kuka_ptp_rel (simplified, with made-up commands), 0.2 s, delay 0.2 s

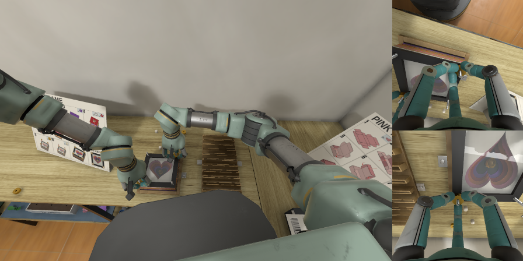R joints 64 10 -80 87 -154 114 167, 476 8 69, 1 0 -100, 65 76 0, 18, tips 0 -15 146, 14 8 147, -16 10 147. L joints 104 21 -146 122 -119 46 -147, 374 155 67, -1 -1 -100, -55 84 0, 11, tips 0 15 146, 7 -2 142, -7 -16 146. Torso joints 387. Base. Camera 100 -14 668, 64 -11 -76, -17 -98 0

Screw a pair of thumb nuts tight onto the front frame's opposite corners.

R: PTP_REL {A1 1.60, A2 0.32, A3 -2.26, A4 0.65, A5 2.63, A6 -2.19, A7 -9.41}
R: GRIP(24.7)
R: SET_thumb({thumb_x 0.0, thumb_y -3.1, thumb_z 0.3})
R: SET_index({index_x 2.5, index_y 1.6, index_z 0.4})
R: SET_middle({middle_x -2.5, middle_y 1.8, middle_z 0.1})
L: PTP_REL {A1 -2.58, A2 3.36, A3 4.88, A4 0.54, A5 -2.31, A6 6.35, A7 7.84}
L: GRIP(17.0)
L: SET_thumb({thumb_x 0.0, thumb_y 2.8, thumb_z -0.2})
L: SET_index({index_x 2.7, index_y -1.9, index_z 0.1})
L: SET_middle({middle_x -2.6, middle_y -1.8, middle_z 0.0})
SET_base({forward 0.4, left 0.3, turn_left 0.00})
